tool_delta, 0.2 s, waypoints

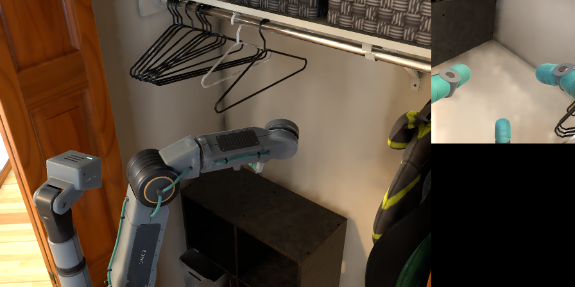R 59 771 1163, -25 59 76, -12 -80 58, 71, tips 0 -44 146, 38 22 146, -38 22 146. Camera 2158, -3 54 84, 100 5 0

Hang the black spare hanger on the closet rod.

done
